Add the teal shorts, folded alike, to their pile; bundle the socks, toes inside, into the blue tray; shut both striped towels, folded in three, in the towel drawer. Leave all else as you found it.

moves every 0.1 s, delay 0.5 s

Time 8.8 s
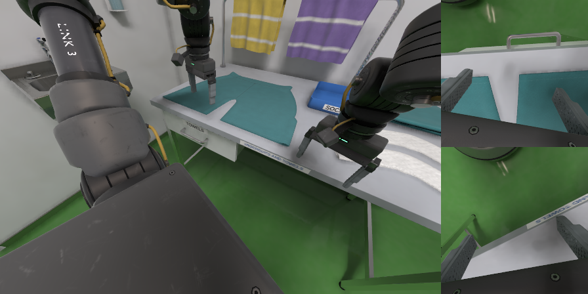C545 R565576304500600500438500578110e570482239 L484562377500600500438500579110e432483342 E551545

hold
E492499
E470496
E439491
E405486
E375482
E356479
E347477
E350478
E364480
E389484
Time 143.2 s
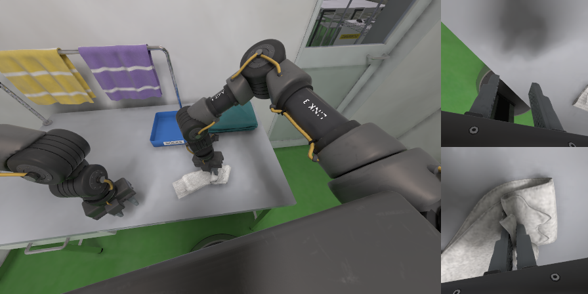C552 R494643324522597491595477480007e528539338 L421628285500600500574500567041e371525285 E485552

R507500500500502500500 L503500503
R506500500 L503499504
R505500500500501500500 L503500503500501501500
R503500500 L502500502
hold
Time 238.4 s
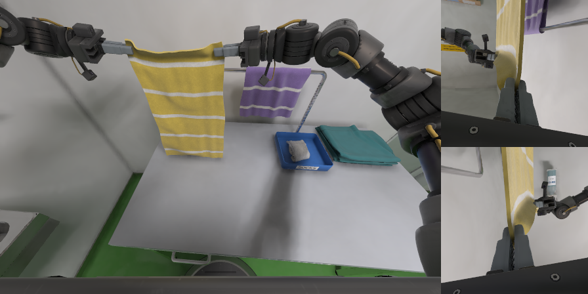C547 R496528371406514530471513405003e609540314 L435527376598514514488486598003e368538301 E500547

R501497504500501500500 L500497504500498500500
R501495509500502500500 L501495510500497500500
R500492516501504500500 L501493516500495500500
R500492520501505500500 L501493521500494500500
R501493523500506500500 L501494524500493500500
R501495524500506500500 L502496525500493500500
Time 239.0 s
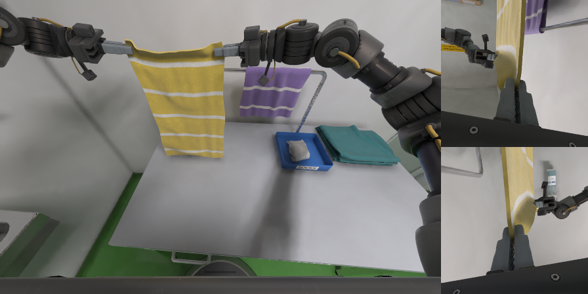C547 R496528371406514530471513405003e609540314 L435527376598514514488486598003e368538301 E500547

R501498527500507500500e489492504 L502498528499493500500
R502499529500507500500 L502499530500493500500
R502499530500507500500 L502499531500493500500
R503500529500507500500 L502500529500493500500
R502500523500507500500 L501500523500493500500
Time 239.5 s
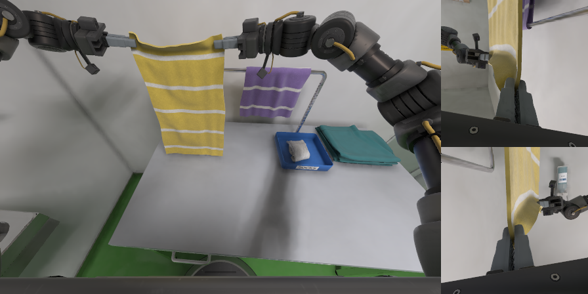C547 R496524381408514537464514408003e604538316 L436524386596514523479486597003e373534305 E500547

R502501514500506500500 L500500514500494500500
R500505499501502500500 L499506500500498500500
R499511487501499500500 L499511487500501500500
R499513480500496500500 L498514480500504500500
R500512478500495500500 L498512478500505500500
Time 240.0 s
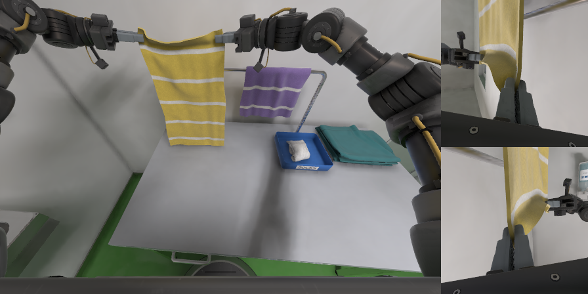C547 R497524395413514547455514412003e599535318 L437524400593514533468486594003e382530311 E500547

R499510477500495500500 L499509477500505500500
R499510477500495500500 L499508476500505500500
R499508477500495500500 L498509476500506500500
R498509477500494500500 L498510477500506500500
R499510478500494500500e511505495 L499510477500506500500
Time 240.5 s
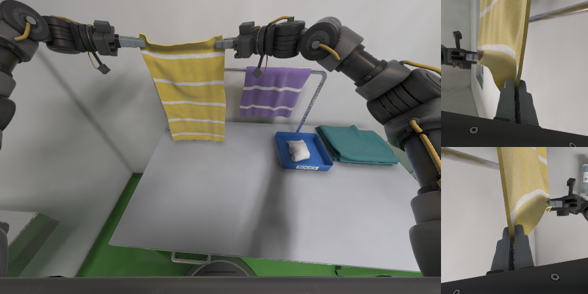C547 R497528391412514546456514412003e601538318 L437528396593514533469487594003e378535309 E500547

R499511478500494500500 L499511479500506500500e487507488
R499509482500495500500 L500509482500505500500e491506490
R499507487 L499506487500503500500e493505493
R500504493500498500500 L500503493500502500500
hold
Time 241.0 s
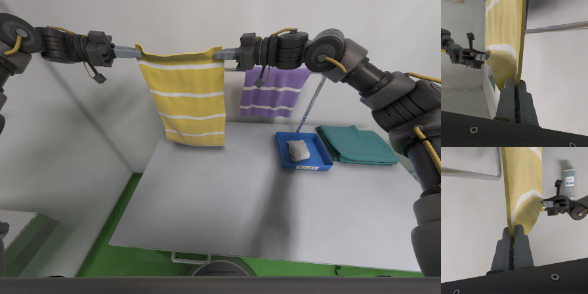C547 R496533380409514539463514408003e606543316 L436533385596514524477486596003e370541304 E500547

hold
hold
R500499500500499500500
hold
hold
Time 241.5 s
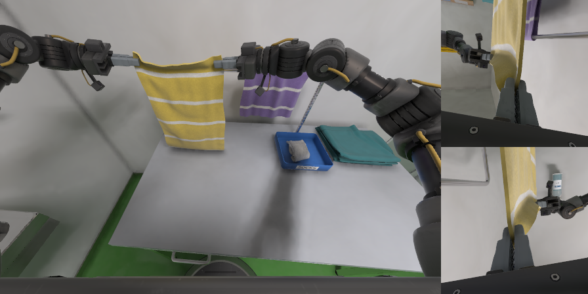C547 R496537374407514534468514406003e610545314 L435536379597514519483486598003e366545300 E500547

hold
L500500499
hold
hold
hold
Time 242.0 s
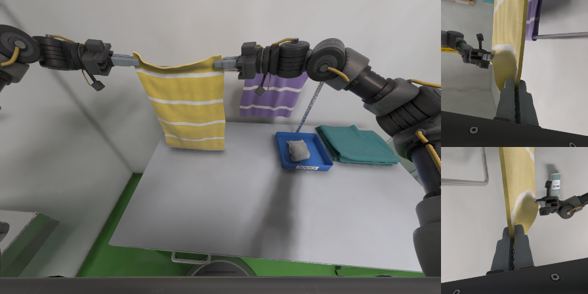C547 R496536374406514533469514406003e609545314 L436536379597514519483486598003e366544300 E500547

R500505494 L500505495500501500500
R500512489500499500500 L499512489500502500500
R499519482500498500500 L499519482500503500500
R498523478499497500500 L498523478500503500500
R498526476499497500500 L498526476500503500500
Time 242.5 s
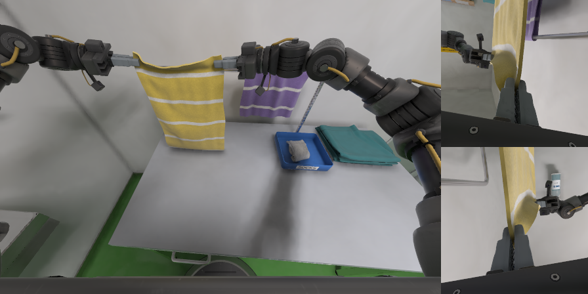C547 R496536374407514533469514406003e609545314 L435536379597514519483486598003e366544300 E500547

R499526475499497500500 L498526475500503500500
R499526475500497499500 L499526475500504500500
R499526474500497499500 L499526474500504500500
R498526474500496499500 L498526474500504501500
R498525474500496499500 L498525474500504501500
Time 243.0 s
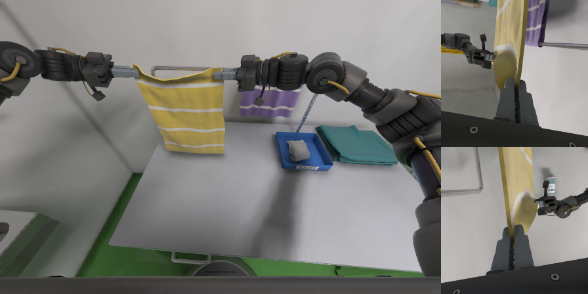C547 R495546366406514530472514405003e613551312 L435545371598514515487486598003e361552294 E500547

R498525474500496499500 L498525474500505501500
R499525474500496499500e506511494 L499525474500504501500
R499525474499496499500 L499526474500504502500
R499525474499496499500 L498525474500504502500
R498525474500496499500 L498525474500504501500
